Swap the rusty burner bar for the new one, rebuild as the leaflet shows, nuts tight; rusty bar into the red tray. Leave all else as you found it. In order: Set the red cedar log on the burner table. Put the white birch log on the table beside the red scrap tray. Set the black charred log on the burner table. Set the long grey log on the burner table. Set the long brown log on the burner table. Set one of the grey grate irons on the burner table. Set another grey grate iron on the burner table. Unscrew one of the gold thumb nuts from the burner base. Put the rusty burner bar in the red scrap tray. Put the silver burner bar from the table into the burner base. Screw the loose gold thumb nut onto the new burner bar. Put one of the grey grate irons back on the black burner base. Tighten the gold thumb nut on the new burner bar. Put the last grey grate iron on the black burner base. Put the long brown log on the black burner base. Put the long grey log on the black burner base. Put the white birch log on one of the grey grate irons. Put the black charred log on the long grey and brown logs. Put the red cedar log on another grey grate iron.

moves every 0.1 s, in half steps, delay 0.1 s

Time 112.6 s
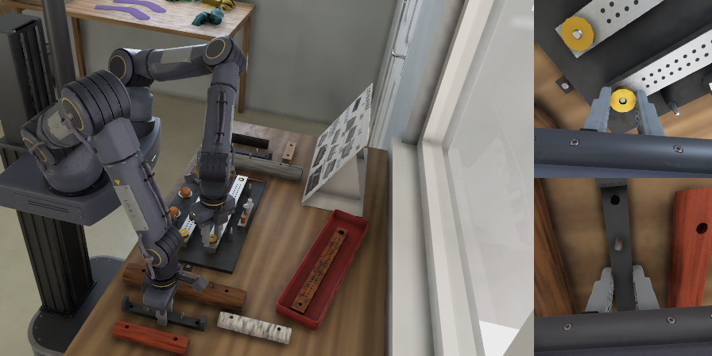C536 R463731423500600500478500402021e436599432 L485719478500600500575500566027e484620545

hold
L497500501500500500500
R500494504
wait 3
L497500501500500500510
R498496503 L499500502500500500509
hold
hold
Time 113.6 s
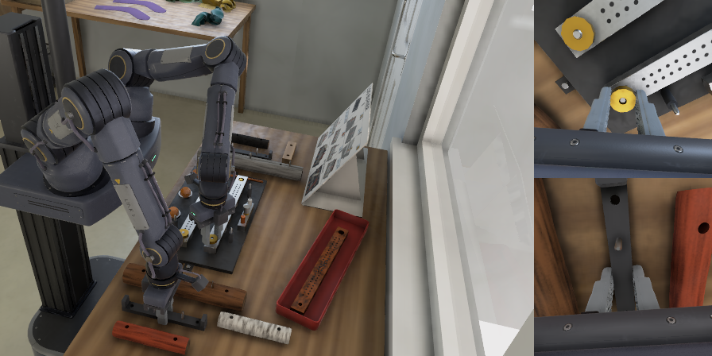C536 R463730423500600500478500402021e436598433 L485719478500600500576500566027e484620545

hold
hold
L498498503500478500500
L498498503500434500500
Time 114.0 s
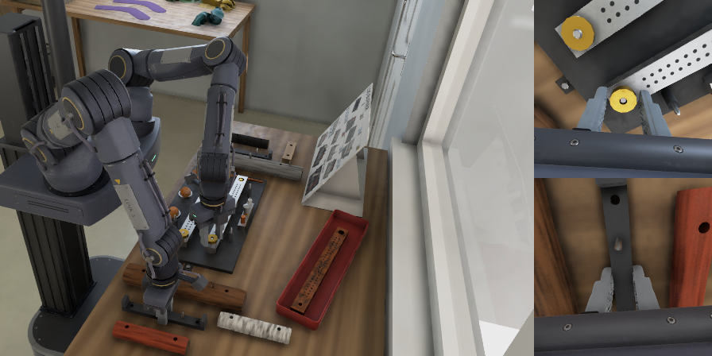C536 R463730423500600500478500402021e436598433 L485720478500600500575500566036e484620545

L497498501500398500500
L499498502500384500500
L499498502498382499500
L498498503500380500500
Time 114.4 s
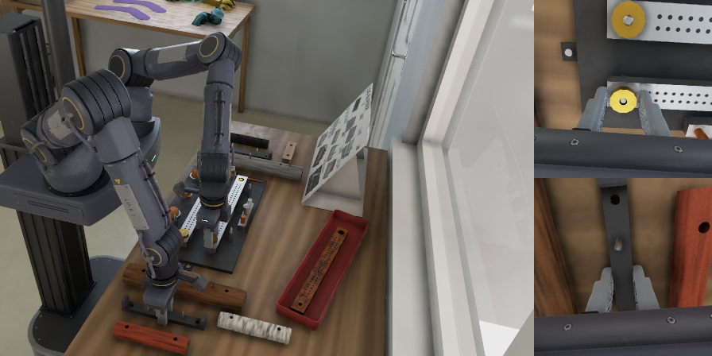C536 R463730423500600500478500402021e436598433 L485720478500600500515500599036e481616542

L499498502500380500500e481484485
L500496500500380500500
L499498502500382500500
L498498503500380500500
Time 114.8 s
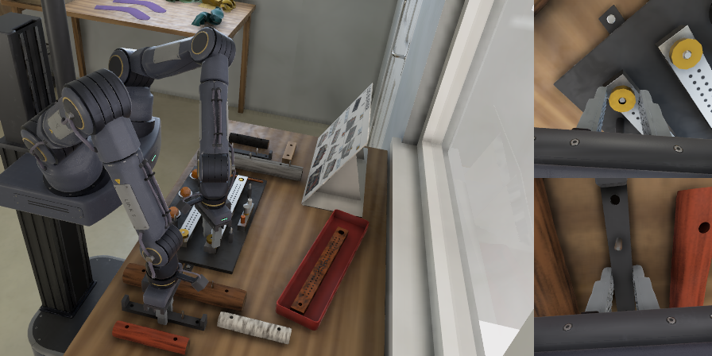C536 R463730423500600500478500402021e436598433 L485719478500600500436500576036e477612539

L498498503500380500500
L499498502500378500500
L499498502500380500500
L499498502500380500500
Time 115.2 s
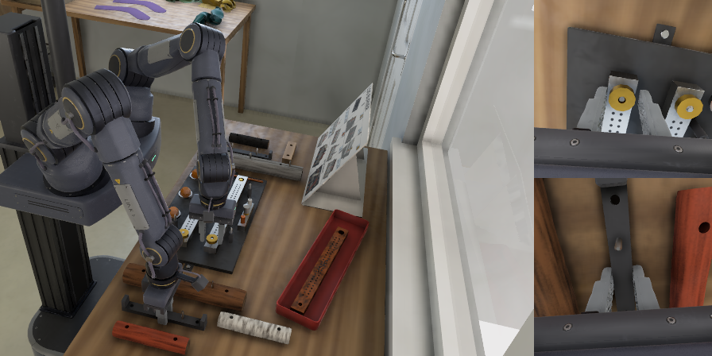C536 R463730423500600500478500402021e436598433 L485719478500600500400500502036e470608535

L498498503500382500500
L499498502500382500500
L499498502500382500500
L499498502500380500500
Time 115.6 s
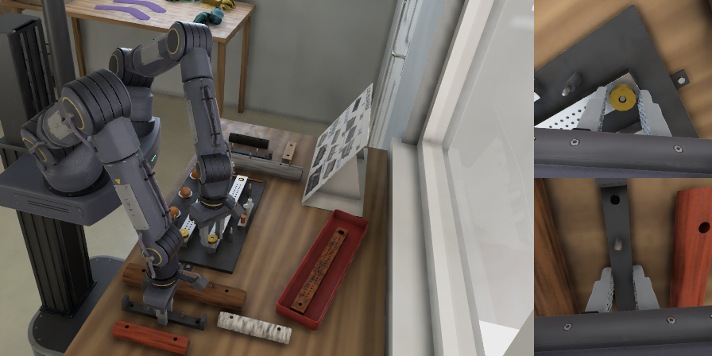C536 R463730423500600500478500402021e436598433 L485719478500600500432500427036e463605529

L498498503500380500500
L499498502500382500500
L499500502500382500500
L499498502500380500500
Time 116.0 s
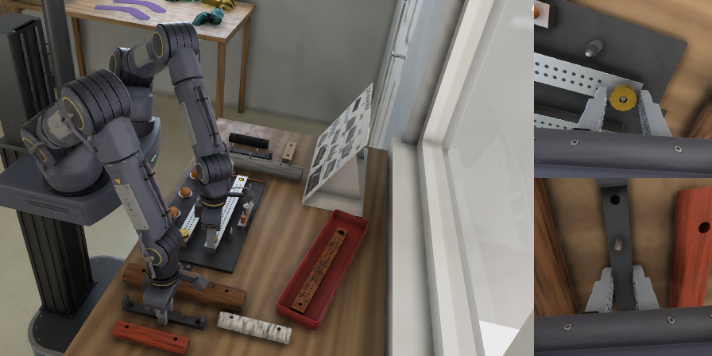C536 R463730423500600500478500402021e436598433 L485719478500600500510500401036e456604524

L498498503500382500500
L498498503500380500500
L499500502500382500500
L499498502500378500500
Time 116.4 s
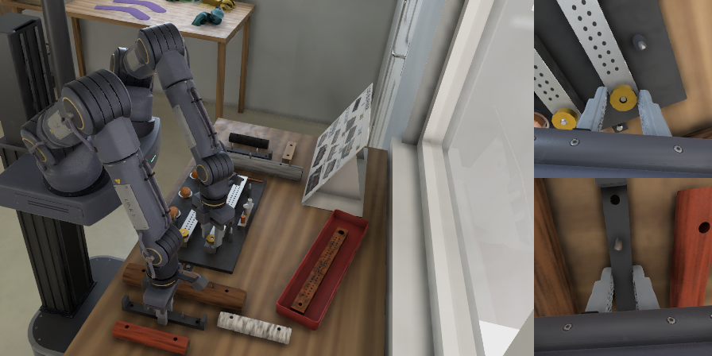C536 R463730423500600500478500402021e436598433 L485719478500600500581500441036e448605519

L499498502500402500464
L499498502498444499500
hold
L498498503
